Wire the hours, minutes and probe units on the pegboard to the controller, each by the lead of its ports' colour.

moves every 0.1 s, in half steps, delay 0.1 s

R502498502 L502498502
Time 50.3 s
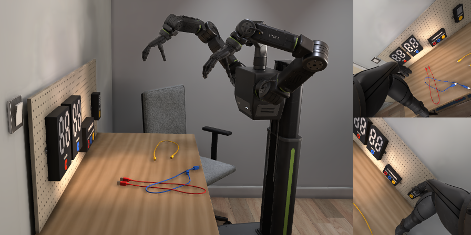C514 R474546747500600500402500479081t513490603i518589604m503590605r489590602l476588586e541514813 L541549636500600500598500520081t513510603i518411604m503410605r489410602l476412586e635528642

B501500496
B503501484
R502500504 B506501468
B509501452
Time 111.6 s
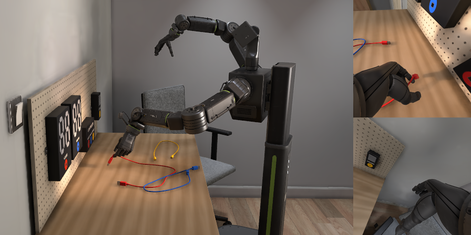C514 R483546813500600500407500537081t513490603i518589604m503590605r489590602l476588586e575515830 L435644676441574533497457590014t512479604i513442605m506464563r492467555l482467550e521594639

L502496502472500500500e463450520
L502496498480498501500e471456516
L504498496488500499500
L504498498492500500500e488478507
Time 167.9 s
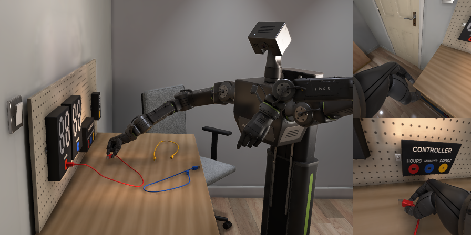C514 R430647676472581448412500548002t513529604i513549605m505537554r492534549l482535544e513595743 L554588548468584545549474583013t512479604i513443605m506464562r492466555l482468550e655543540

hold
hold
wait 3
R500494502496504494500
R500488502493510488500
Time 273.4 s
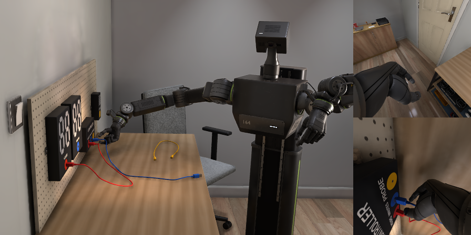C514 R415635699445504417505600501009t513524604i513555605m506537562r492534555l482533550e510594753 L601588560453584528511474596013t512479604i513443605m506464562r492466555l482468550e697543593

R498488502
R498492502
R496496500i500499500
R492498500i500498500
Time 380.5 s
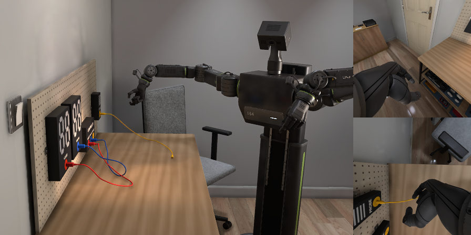C514 R438606779437538433513591539013t514521590i514557591m505536563r491534556l482533550e537570805 L597588597457584534525474593013t512479604i513443605m506464562r492466555l482468550e696543615

B553545443
B554546442
B554545442
B552544444
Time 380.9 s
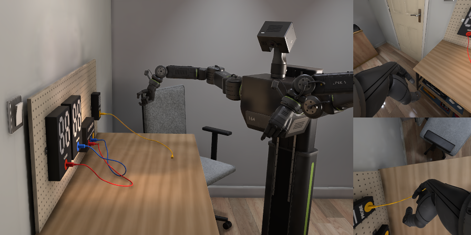C514 R451606779425538446520591536013t514521590i514557591m505536563r491534556l482533550e553570788 L574588570465584542542474587013t512479604i513443605m506464562r492466555l482468550e678542575

B548541448
B544537453
B538533458
B532528465
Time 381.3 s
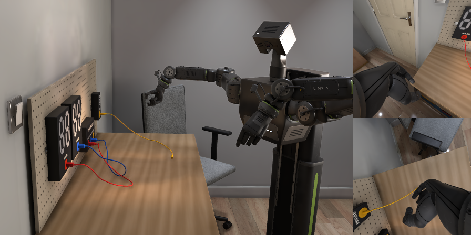C514 R461606776419538456525591533013t514521590i514557591m505536563r491534556l482533550e564570771 L554589553471584546553474581013t512479604i513443605m506464562r492466555l482468550e655542541

B525522472
B518516480
B510509489
hold
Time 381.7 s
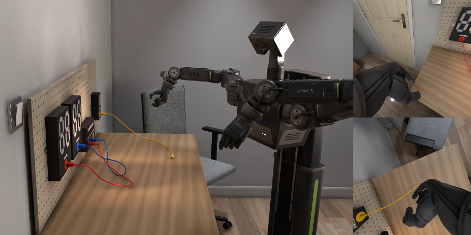C514 R467606775415538464528591531013t514521590i514557591m505536563r491534556l482533550e570570760 L540589544475584549560474575013t512479604i513443605m506464562r492466555l482468550e640543523

hold
hold
hold
hold
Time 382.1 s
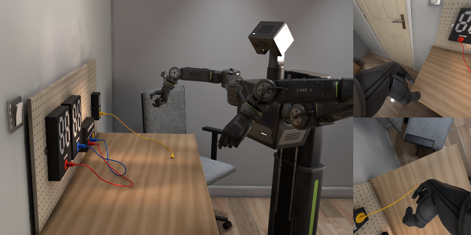C514 R468606776415538464528591531013t514521590i514557591m505536563r491534556l482533550e570570760 L540588545475584549560474576013t512479604i513443605m506464562r492466555l482468550e639543522

hold
hold
hold
R504500496502492498500
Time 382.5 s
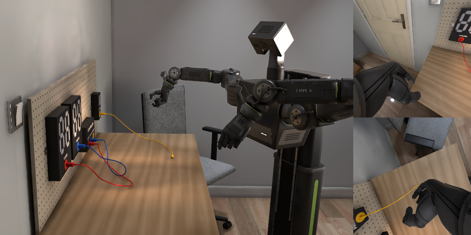C514 R467606775415538464528591531013t514521590i514557591m505536563r491534556l482533550e570570760 L540588545475584549560474575013t512479604i513443605m506464562r492466555l482468550e639542522

R507502488506484496500
R511504481512472493500
R514508475517466491500
R516510471519460491500
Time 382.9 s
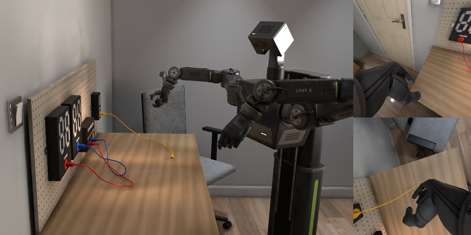C514 R469607773420542457527589538013t514521590i514557591m505536563r491534556l482533550e569570760 L540588545475584549560474576013t512479604i513443605m506464562r492466555l482468550e639543522

R516510469521458491500
R516512467520456493500
R518512467522456495500
R518514463522456495500
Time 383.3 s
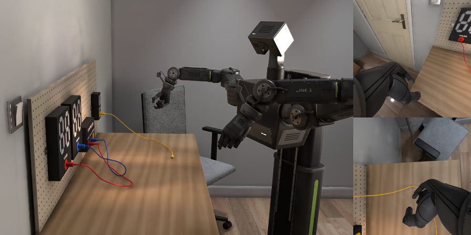C514 R471610767435552444519582554013t514521590i514557591m505536563r491534556l482533550e569569760 L540588545475584549560474576013t512479604i513443605m506464562r492466555l482468550e639542522

R518512463522458497500
R518514461522458497500
R518514461520458499500
R521516459522456501500
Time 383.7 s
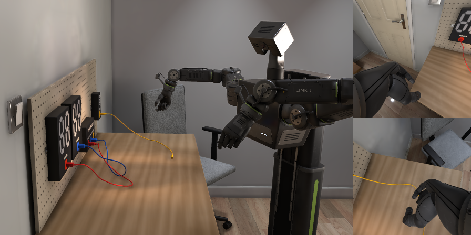C514 R475612761451561437505573568013t514521590i514557591m505536563r491534556l482533550e570568760 L540588545475584549560474576013t512479604i513443605m506464562r492466555l482468550e639542522

R521516459522456501500
R521516459522458503500e518504499
R519516459520458505500e518506499
R519518457520458507500e520506499
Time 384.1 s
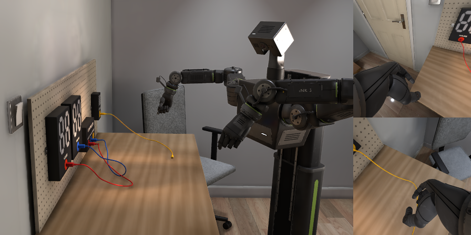C514 R478615755465568436488565575013t514521590i514557591m505536563r491534556l482533550e573567759 L540588545475584549560474576013t512479604i513443605m506464562r492466555l482468550e639543522

R521518457520456507500e520502499
R521520457519456509500e518502499
R521520457519456509500e518506499
R521522457517458511500e520508499
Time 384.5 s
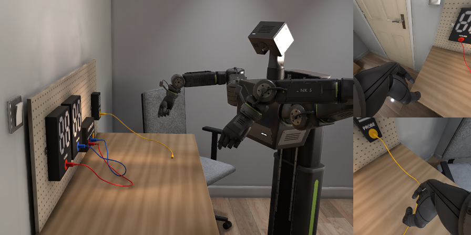C514 R482620746480575437462553576013t514521590i514557591m505536563r491534556l482533550e576568759 L540588545475584549560474575013t512479604i513443605m506464562r492466555l482468550e639542522

R521522455517458513500e520504497
R523522455517458515500e524502497
R523524455515458515500e522504497
R523522455515458515500e524508497
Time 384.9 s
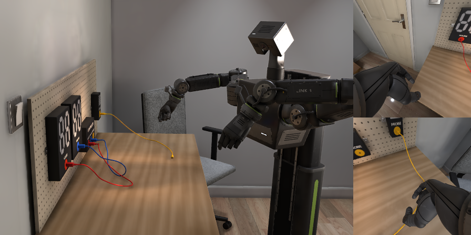C514 R486624739489581442440541568013t514521590i514557591m505536563r491534556l482533550e579569759 L540588545475584549560474575013t512479604i513443605m506464562r492466555l482468550e639543522

R523528455513458517500
R523528453513456517500
R521528453511456519500
R521530453511456519500
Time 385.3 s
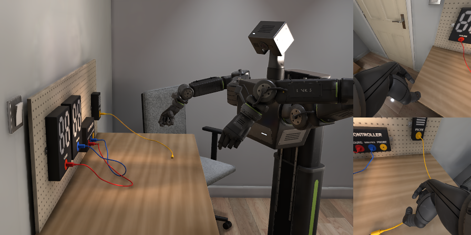C514 R490629731496585447420529553013t514521590i514557591m505536563r491534556l482533550e583571758 L540588545475584549560474575013t512479604i513443605m506464562r492466555l482468550e639542522

R523532455509458521500
R523534455507458520500
R523536453507458520500e514514499
R521540453505458520500e508518500
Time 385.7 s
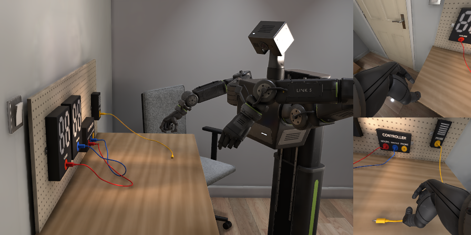C514 R494635723498587451406516532013t514521590i514557591m505536563r491534556l482533550e586572758 L540588545475584549560474575013t512479604i513443605m506464562r492466555l482468550e639542522

R519544455505458520500
R519548459503462520500
R516548463501468516500
R512546469499480510500
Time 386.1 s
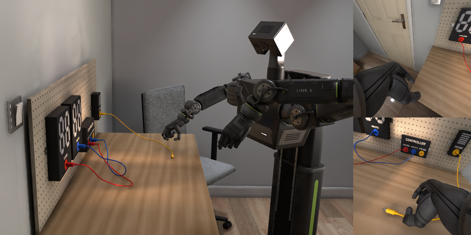C514 R497643716499589453400503508013t514521590i514557591m505536563r491534556l482533550e586575758 L540588545475584549560474576013t512479604i513443605m506464562r492466555l482468550e639543522

R507540476
R505530484
R503520490
R502512494
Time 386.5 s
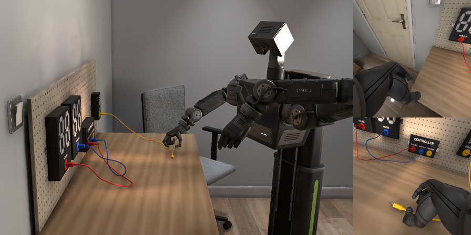C514 R498649712499588453400500502013t514521590i514557591m505536563r491534556l482533550e583577758 L540588545475584549560474576013t512479604i513443605m506464562r492466555l482468550e639542522

hold
R500502500
hold
hold
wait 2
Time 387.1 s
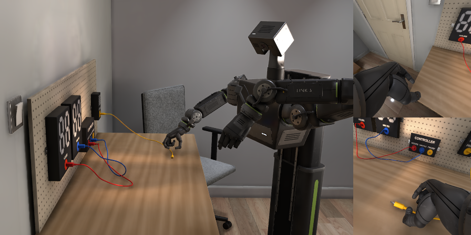C514 R498651711499588453400500502013t514521590i514557591m505536563r491534556l482533550e583578758 L540588545475584549560474575013t512479604i513443605m506464562r492466555l482468550e639543522

hold
hold
hold
R500500502
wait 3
R503506490500496502500
R503514480500492502500
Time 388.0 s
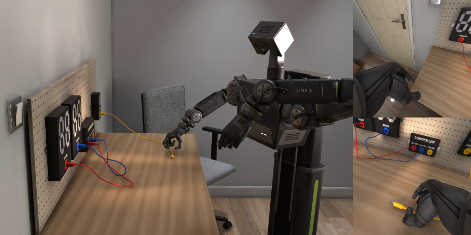C514 R498651712499588453400500502013t514521590i514557591m505536563r491534556l482533550e582578759 L540588545475584549560474575013t512479604i513443605m506464562r492466555l482468550e639543522

R502522472
R502528472500494500500
R502530474
R501528480
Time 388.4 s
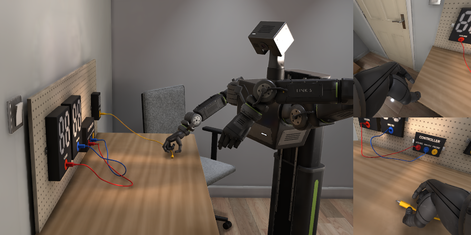C514 R499655707501588453400499498013t514521590i514557591m505536563r491534556l482533550e580581759 L540588545475584549560474575013t512479604i513443605m506464562r492466555l482468550e639543522

R501522488
R500516492
hold
R502504498
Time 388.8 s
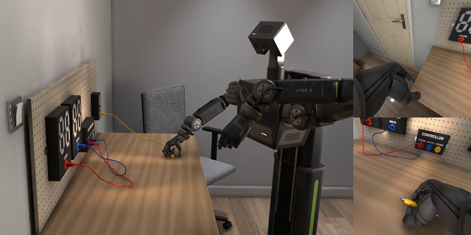C514 R499659705501588453400500497013t514521590i514557591m505536563r491534556l482533550e579586758 L540588545475584549560474575013t512479604i513443605m506464562r492466555l482468550e639542522

hold
hold
hold
Rm500501500
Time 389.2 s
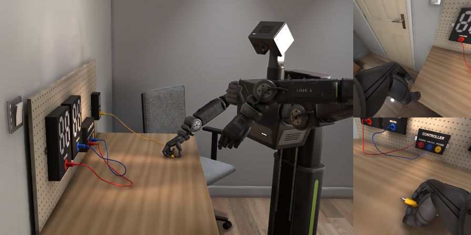C514 R499659705501588453400500497013t514521590i514557591m505536562r491534556l482533550e579586758 L540588545475584549560474575013t512479604i513443605m506464562r492466555l482468550e639542522

hold
hold
Rt499500500
hold
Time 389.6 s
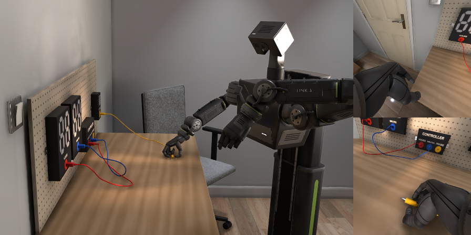C514 R499659705501588453400500497014t515521590i514557591m505537562r491534556l482533550e580586758 L540588545475584549560474575013t512479604i513443605m506464562r492466555l482468550e639543522

Rt500501500i500499500
Rt500505500i500495500
hold
Ri500495500
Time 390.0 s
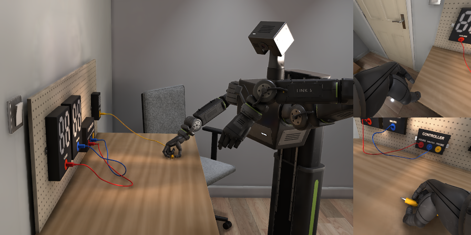C514 R499659705501588453400500497012t514522590i514556591m505537562r491534556l482533550e580586758 L540588545475584549560474575013t512479604i513443605m506464562r492466555l482468550e639543522

Ri501495500
Rt500501500i501495500
Rt500502500i501495500
Rt500502500i500495500
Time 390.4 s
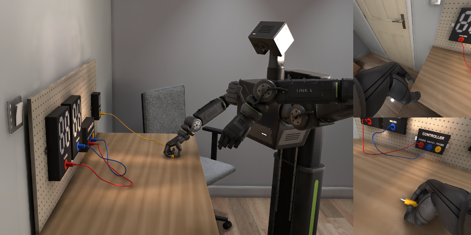C514 R499659705501588453400500497005t515526590i515550592m505537562r491534556l482533550e580586758 L540588545475584549560474575013t512479604i513443605m506464562r492466555l482468550e639543522

Rt500499500i500499500
Rt500503498i500496497m500500499r500500499l500500499
Rt501508496i502493495m500500497r500500497l500500498
Rt501511495i502490494
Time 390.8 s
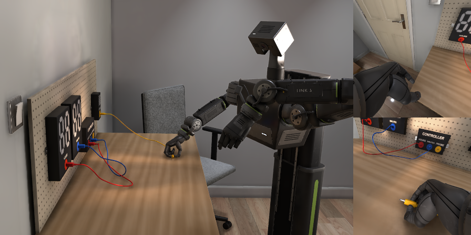C514 R499659705501588453400500497004t515526590i515548592m505537562r491534555l482533550e580586758 L540588545475584549560474575013t512479604i513443605m506464562r492466555l482468550e639543522

Ri502491495m500500497l501500498
Rt501508497i501493497m500500497r500500498l501500498
Rt501505498i500495498r500500498
R500496500m500500497r500500498l500500498
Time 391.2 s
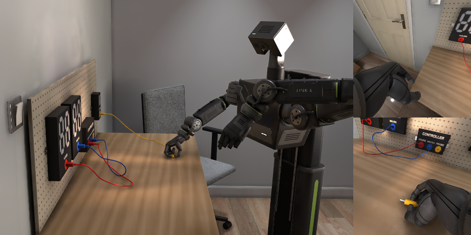C514 R499659705501588453400500497002t514528590i517547591m505537558r492534552l482533547e580586758 L540588545475584549560474575013t512479604i513443605m506464562r492466555l482468550e639543522

R500494500r500500498l500500498
R502484500m500500498r500500498
R502476500m500500498r500500498l500500498e508494498
R502466500
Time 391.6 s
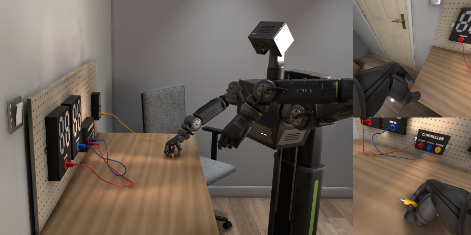C514 R499658705501588453400500497002t515527590i516547591m505537556r492533550l482533545e580586758 L540588545475584549560474575013t512479604i513443605m506464562r492466555l482468550e639543522

R500460500
R500462500m500501498r500501499l500501499
R502468500
R502476500
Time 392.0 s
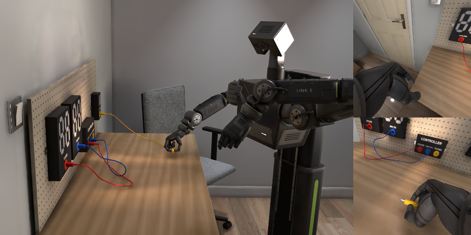C514 R499651705501588453400500497002t515527590i516547591m506538553r492534548l482534543e582583758 L540588545475584549560474575013t512479604i513443605m506464562r492466555l482468550e639542522

R502482500
Rr500501499l500501500
R500496500
hold
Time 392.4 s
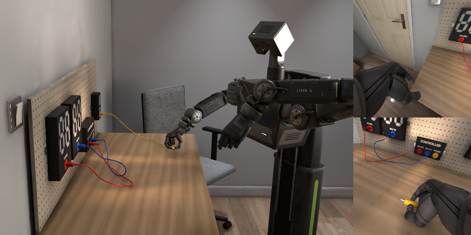C514 R499649705501588453400500497003t515527590i516547591m506538553r492534548l482535543e582581758 L540588545475584549560474575013t512479604i513443605m506464562r492466555l482468550e639542522

hold
hold
R498486500500508498500i501495498r500501499
R494474502500518494500
R486464503501530490500
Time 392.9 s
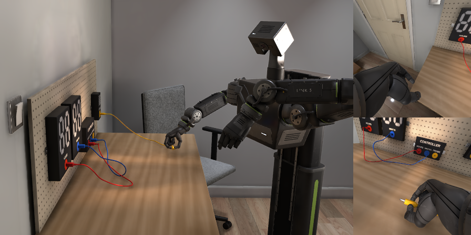C514 R498648705500588453400500500003t515527590i516547591m506538552r492535547l481535543e583581758 L540588545475584549560474575013t512479604i513443605m506464562r492466555l482468550e639542522

R478460505499538488500
R468464506497542488500e488544493
R459470508497544486500t500507497i501494497e472540498
R453476507497544486500t501508497i502493496
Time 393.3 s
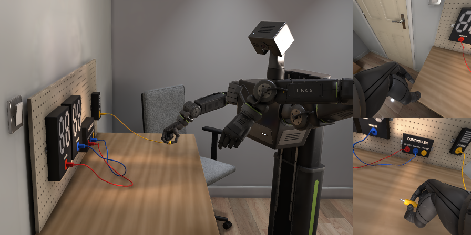C514 R494641705496588453403508522003t515527590i516547592m506538552r492536547l481535543e584587757 L540588545475584549560474575013t512479604i513443605m506464562r492466555l482468550e639542522

R451480507497546486500t501505498i501495498
R449482507495546488500t501507497i501494497
R447486507495544488500t501506497
R443488509493544490500t501507497i501493496e428506500
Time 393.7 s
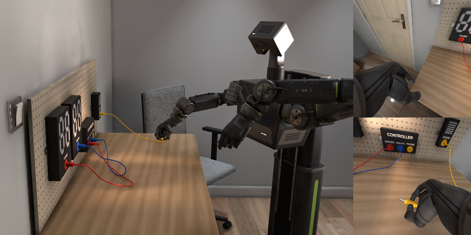C514 R485638707491587452413517547002t515528590i516547592m506538552r492536547l481535543e575592758 L540588545475584549560474576013t512479604i513443605m506464562r492466555l482468550e639542522

R441490508493544490500t501506497i500494496
R439492510491546489500t501505498i500495497e420480499
R439494508491546489500e418464499
R435494508491544489500t501507497i501494497e412452495
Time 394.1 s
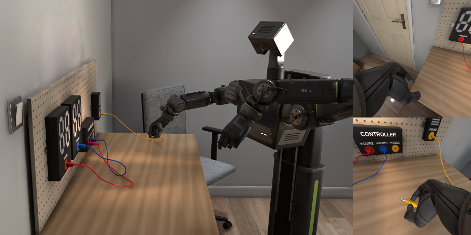C514 R476637708485586451427524564002t515527590i516547591m506538552r492536547l481535543e562591758 L540588545475584549560474576013t512479604i513443605m506464562r492466555l482468550e639542522

R433494508491544491500t501506497i501495497e415456489
R431496508489544491500t501507497i501493497e417456485
R427498510488546493500t501509496i502492496e421460481
R425500507486546495500t501510495i502491495
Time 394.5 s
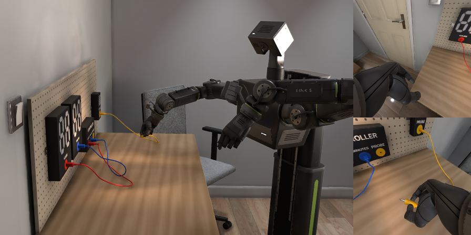C514 R462636710476584450452534581002t515528590i516547592m506538552r492536547l481535543e548583756 L540589545475584549560474576013t512479604i513443605m506464562r492466555l482468550e639542522

R421500507488544495500t501511495i501490494
R415500507486544495500t502512494i500489493
R409502508486544497500
R399504508486546497500t504514493i498489493
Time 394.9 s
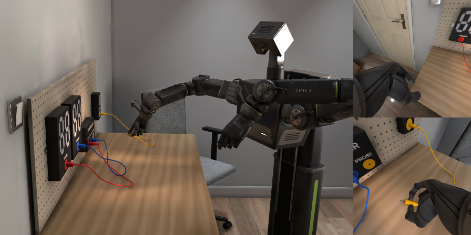C514 R449636711467581451473541587001t513528590i520545591m506538552r492536547l481535543e533577751 L540588545475584549560474576013t512479604i513443605m506464562r492466555l482468550e639543522

R393506506488542499500
R396506504490534499500
R406506502494522502500
R426504501498512502500
